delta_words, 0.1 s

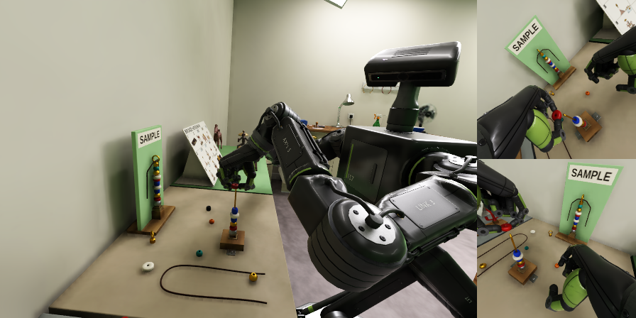R 18 298 676, 7 86 -50, -99 0 -14, 25, tips 16 19 107, 16 75 108, 6 44 74, -10 40 66, -22 39 60. L 4 233 543, -1 100 0, 95 1 -30, 8, tips 18 -30 106, 18 -62 108, 7 -45 63, -10 -42 56, -22 -42 51. Base. Camera 408, 2 26 96, 100 -6 0

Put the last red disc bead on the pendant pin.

R right 0 open 1t500500500i500501500m500500500r500500500l500500500 L right 2 down 1 away 6 close 8t500496498i501507497m500500501r500501501l500500500 B500500500
